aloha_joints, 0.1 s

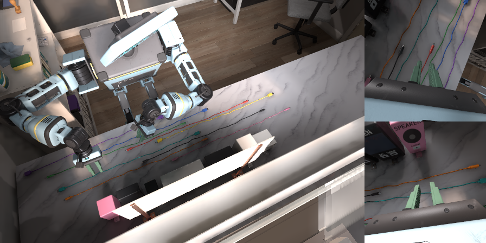R joints 145 66 -109 117 -103 70 -126, 546 -334 99, 42 -1 -91, -1 -100 1, 25. L joints 106 10 -67 104 72 -85 9, 466 -95 92, 9 -45 -89, -98 -22 1, 19. Torso joints 288. Base. Camera 980 -91 1069, -45 21 -87, 42 91 0
[1.844, 0.175, -1.169, 1.808, 1.248, -1.492, 0.156, 0.17, 2.524, 1.159, -1.909, 2.048, -1.806, 1.229, -2.202, 0.23, 0.288, 0.000, 0.000, 0.000]

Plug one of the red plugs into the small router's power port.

[1.869, 0.032, -1.205, 1.664, 1.283, -1.488, 0.004, 0.17, 2.524, 1.159, -1.909, 2.049, -1.807, 1.228, -2.201, 0.23, 0.288, 0.000, 0.000, 0.000]
